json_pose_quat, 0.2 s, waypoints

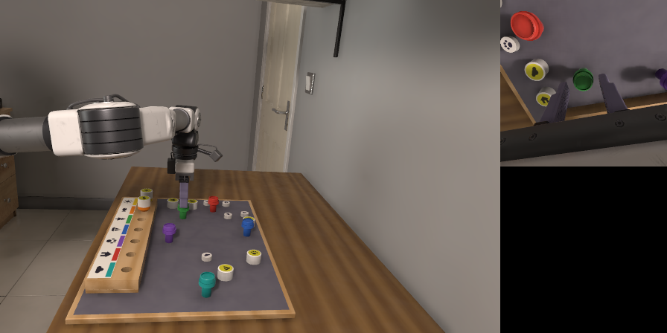R 737 92 68, 1 0 -100, -25 -97 0, 45. Base. Camera 478 -851 459, 41 87 -28, 91 -41 9
{"arm": {"position": [0.737, 0.092, 0.068], "rotation": [0.000, -0.992, 0.125, -0.004], "gripper": 0.045}, "base": [0.000, 0.000, 0.000]}

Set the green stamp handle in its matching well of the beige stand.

{"arm": {"position": [0.737, 0.092, 0.052]}}
